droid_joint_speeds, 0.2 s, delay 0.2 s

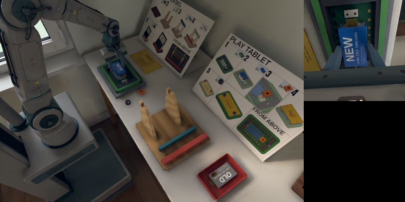R joints -5 11 13 122 -3 48 -66, 435 113 817, 0 0 -100, -100 7 0, 51. Torso joints 333. Camera 173 -568 1473, 34 49 -80, 81 -58 -2

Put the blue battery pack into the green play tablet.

[-0.01, 0.08, 0.00, 0.05, -0.03, -0.13, 0.03, 0.62, 0.000]
